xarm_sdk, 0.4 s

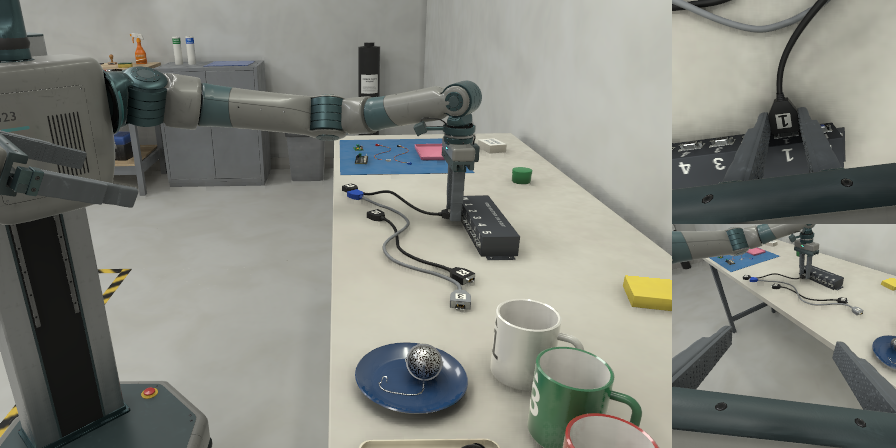R 567 -74 280, -9 90 -42, 99 2 -17, 128. L 607 694 26, 0 0 -100, -71 71 0, 35. Camera 1267 -337 484, -66 65 -37, 71 71 -2
right.set_servo_cartesian([567.1, -73.8, 279.9, -158.5, -63.2, 72.1])
right.set_gripper_position(850)
left.set_servo_cartesian([607.0, 694.0, 26.1, -180.0, 0.1, -134.8])
left.set_gripper_position(235)

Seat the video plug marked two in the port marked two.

right.set_servo_cartesian([566.9, -74.5, 280.0, -158.6, -63.3, 72.1])
left.set_servo_cartesian([606.6, 693.0, 30.0, -179.9, 0.0, -134.8])
left.set_gripper_position(291)
